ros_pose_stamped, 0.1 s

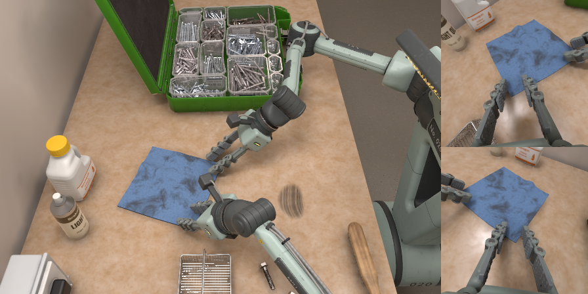R 624 -52 879, 70 10 -71, 14 -99 0, 34. L 677 103 880, 55 -44 -71, -62 -78 0, 34. Camera 568 570 1669, 4 -65 -76, -100 -1 -5
right_pose: {position: {x: 0.6245, y: -0.0522, z: 0.8794}, orientation: {x: -0.921, y: -0.065, z: -0.382, w: 0.027}}
right_gripper: {position: 0.0335}
left_pose: {position: {x: 0.6770, y: 0.1030, z: 0.8803}, orientation: {x: 0.872, y: -0.305, z: 0.360, w: 0.127}}
left_gripper: {position: 0.0337}

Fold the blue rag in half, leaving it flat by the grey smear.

right_pose: {position: {x: 0.6243, y: -0.0521, z: 0.8715}, orientation: {x: -0.921, y: -0.065, z: -0.383, w: 0.027}}
left_pose: {position: {x: 0.6768, y: 0.1036, z: 0.8716}, orientation: {x: 0.872, y: -0.305, z: 0.361, w: 0.127}}
